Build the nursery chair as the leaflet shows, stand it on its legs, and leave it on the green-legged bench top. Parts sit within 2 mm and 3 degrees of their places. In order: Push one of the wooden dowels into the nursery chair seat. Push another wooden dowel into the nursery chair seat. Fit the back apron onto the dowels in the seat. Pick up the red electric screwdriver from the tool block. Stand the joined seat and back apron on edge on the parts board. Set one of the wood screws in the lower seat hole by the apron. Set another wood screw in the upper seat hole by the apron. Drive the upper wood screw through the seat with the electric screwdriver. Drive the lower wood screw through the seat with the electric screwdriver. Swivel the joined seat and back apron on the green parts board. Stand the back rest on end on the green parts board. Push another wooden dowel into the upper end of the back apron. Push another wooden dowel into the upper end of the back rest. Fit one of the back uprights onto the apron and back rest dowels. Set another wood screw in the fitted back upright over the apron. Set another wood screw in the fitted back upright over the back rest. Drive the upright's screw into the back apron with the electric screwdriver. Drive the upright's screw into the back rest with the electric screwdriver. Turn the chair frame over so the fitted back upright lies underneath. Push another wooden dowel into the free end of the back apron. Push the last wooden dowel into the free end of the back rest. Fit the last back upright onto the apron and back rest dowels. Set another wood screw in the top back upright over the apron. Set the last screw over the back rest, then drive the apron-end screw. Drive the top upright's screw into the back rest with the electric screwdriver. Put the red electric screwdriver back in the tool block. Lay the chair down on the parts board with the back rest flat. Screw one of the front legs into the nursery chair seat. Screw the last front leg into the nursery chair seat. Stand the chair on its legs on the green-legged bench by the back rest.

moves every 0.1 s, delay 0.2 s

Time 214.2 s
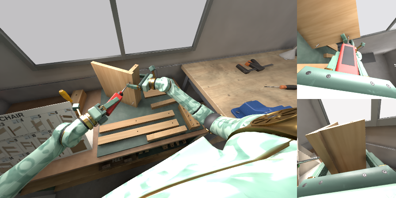C550 R473600370410517540540501592095e574601299 L460595326558511580544413480042e389588222 E473550

hold
hold
L505499509
hold
hold
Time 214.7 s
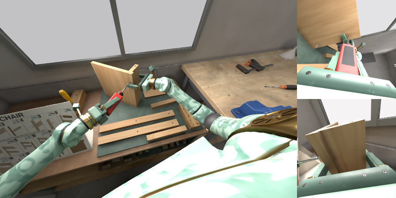C550 R473600370410517540540501592095e574601299 L460595327558511580544413480042e389588222 E473550

hold
hold
L505499509
hold
hold
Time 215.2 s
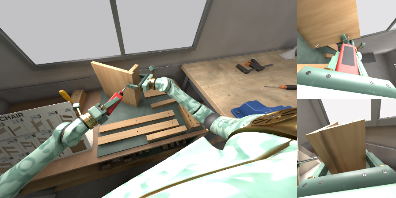C550 R473600370410517539540501592095e574601299 L460595327558511580544413480042e389588222 E473550

hold
hold
hold
hold
hold
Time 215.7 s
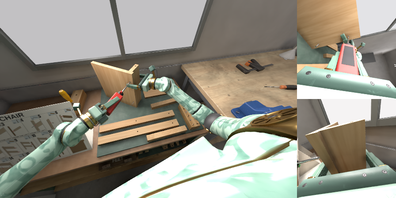C550 R473600370410517539540501592095e574601299 L460595327558511580544412480042e389588222 E473550

hold
hold
hold
hold
hold
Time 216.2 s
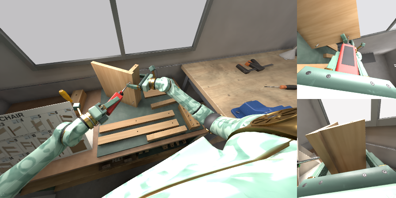C550 R473600370410517540540501592095e574601299 L460595327558511580544412480042e389588222 E473550

hold
hold
L500499499
L496499490
L494499484
L493499481
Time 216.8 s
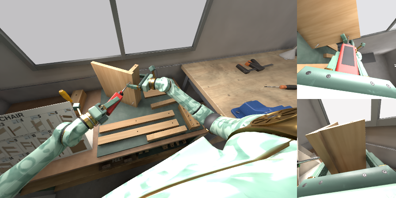C550 R472600369410517540540500591095e574602299 L460595326558512580545413480042e389588222 E473550

L495499486
L497499493
L499499497
hold
hold
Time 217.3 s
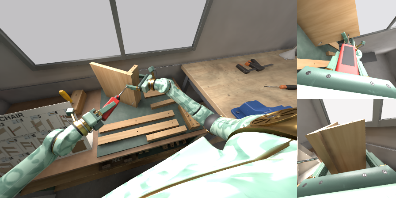C550 R472600369410517540540499592095e574602298 L457595320558513580546414480042e386587215 E473550

hold
hold
hold
hold
hold
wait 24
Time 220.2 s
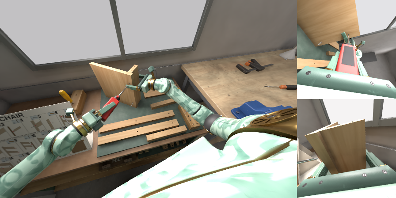C550 R472600368410517539540500592095e574602299 L457595320558513580546414480042e386587215 E473550

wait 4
R499500498499499500515 L495495489
R501500497 L491493479501500501500
R512497493 L492502479503500506500
R524495489 L496516487505501513500
R531499489 L499529494507501519500
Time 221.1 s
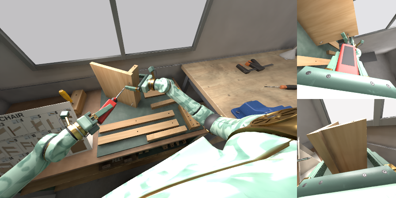C550 R472600368409518538539500592110e574602299 L455594314558513580548414479042e385585211 E473550

R529507490500500501500 L498537497509501522500e511514491
R520524496 L498540497510500523500
R511541502501501500500 L498540497510500524500
R506551506 L498541497510500525500e519520489
R505552507501501500500 L498540498510501525500e522521488
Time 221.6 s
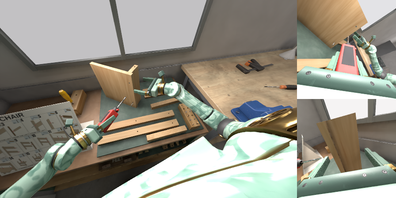C550 R485606364409517539539501592110e586601293 L453611312552522582574441468042e388590205 E473550

R505544506501501501500 L498540497509501524500e525521487
R504535504 L498539497509500524500
R503522502501501500500 L498535498509500522500
R501511501 L500529501507500518500e523516494
L504517510505500511500e521514504
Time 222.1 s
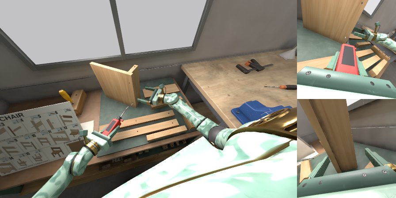C550 R487629367410516540541500591110e577607286 L452633310542529586591484461042e399600199 E473550

L508507517502500505500e518511512
L507500515e511506512
L504499507e506503506
L501498502e502502502
hold
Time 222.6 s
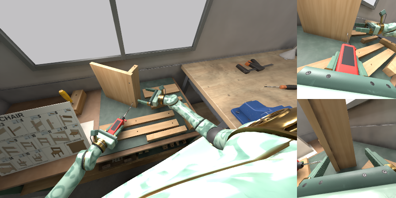C550 R487630367410516541541499591110e575608285 L454639316538530587592500460042e409606202 E473550

hold
hold
R491503500499500500500
R481506501498500500500
R476506504
R477505507
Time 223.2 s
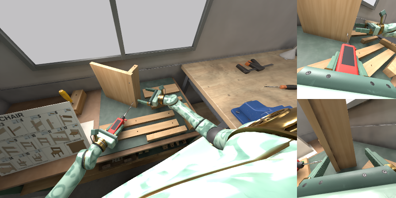C550 R486631367410516541541500591110e575608286 L455639316538530587592500460042e409607202 E473550

R475505510500501499500
R477505510
R484504507
R492502504500502499460
R498501502500502499460
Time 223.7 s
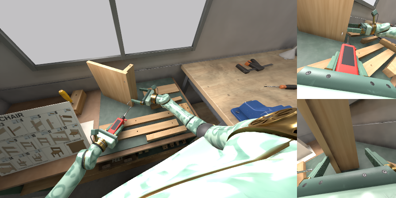C550 R475633371410517539540501592110e564608291 L454639316538530587592500460042e409607202 E473550

R500500501500501499460
R501500500500500500460
R501500500500500500460
R501500499500500500471
hold
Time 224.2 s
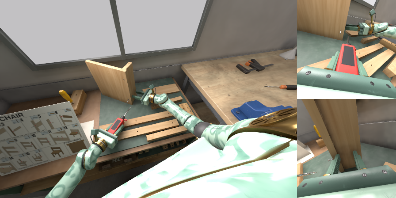C550 R473633371410517540541501591029e563608292 L455639316538530587592500460042e409607202 E473550

hold
R500499500
hold
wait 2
R503497499501499500540
R505495498501498500540
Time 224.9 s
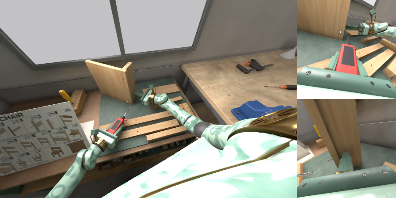C550 R473634371410517540541501591000e563608292 L455639316538530587592500460042e409607202 E473550

R506494498501498500540
R504494498500498500540
R503495499500498500540
R502497499500499500530
hold
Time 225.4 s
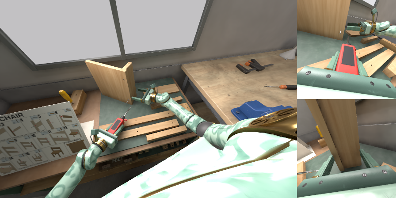C550 R475631371409517538538500592092e566607292 L455639316538530587592500460042e409607202 E473550

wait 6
R499499500
hold
hold
hold
R492501503
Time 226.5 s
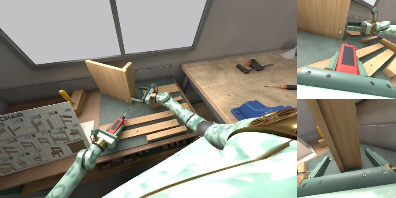C550 R475631371409517537538500593110e566607293 L455639316538530587592500460042e409607202 E473550

R484503506
R480503508
R480503508
R480503508 L501499499
R481503507
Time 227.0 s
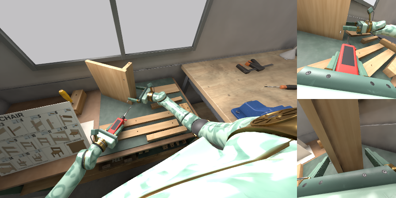C550 R469632373409517537538500593110e561607295 L455639316538530587592500460042e410607202 E473550

R488502504
hold
hold
R501499500500500500460
R500499500500500500460
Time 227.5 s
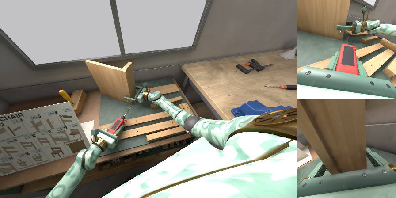C550 R462633376409517537538500593110e552605298 L455639316538530587592500460042e410607202 E473550

R500499500500500500460
R500499499500500500460
R500499499500500500460
R500499499500500500460
hold
hold
hold
hold
hold
R500499500
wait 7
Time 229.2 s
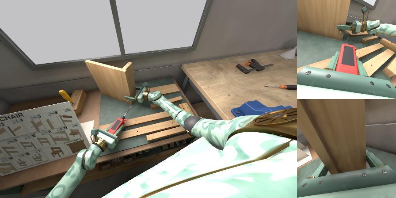C550 R462633376409517537538500593095e552605298 L455639316538530587592500460042e410607202 E473550

hold
hold
hold
hold
hold
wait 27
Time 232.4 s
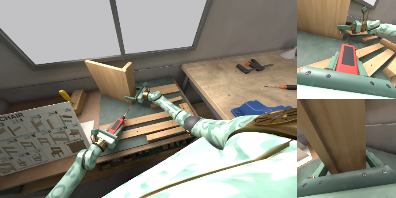C550 R462633376409517537537500593095e552605298 L455639316538530587592500460042e410607202 E473550

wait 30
L493498504500500501500
L485498508499499501500e494496506
L482497510e494496507
L484497509499499501500
L490498506
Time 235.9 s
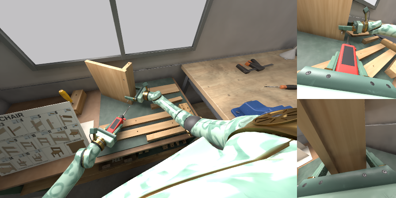C550 R462633376409517537537500593095e552605298 L452639318537531587592500461042e408606203 E473550

L495499503500499500500
L499499500
hold
hold
hold
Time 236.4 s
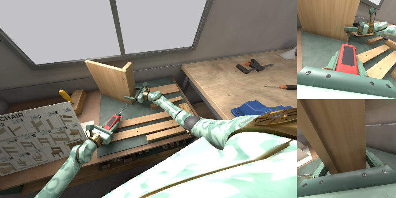C550 R462633376409517537537500593095e552605298 L447639321536532588593500462042e407605205 E473550

hold
hold
hold
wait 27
L498500505
L497501510
